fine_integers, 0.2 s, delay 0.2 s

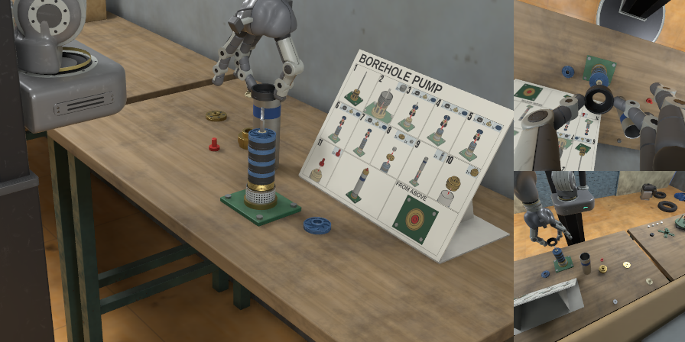R 398 -180 261, 0 1 -100, -20 98 1, 48, tips 0 -37 176, 30 95 176, 0 34 178, -30 94 176. Base. Camera -523 -1358 806, 55 71 -44, 80 -60 2
39808,-17958,26066,-3218,31233,91,4757,0,-3723,17581,3034,9490,17606,0,3364,17795,-3034,9437,17615,0,0,0

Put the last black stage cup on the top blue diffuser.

39234,-18027,25647,-3220,31239,93,3295,0,-2682,17386,3034,9578,17590,0,1775,17406,-3034,9496,17638,-15,0,-3
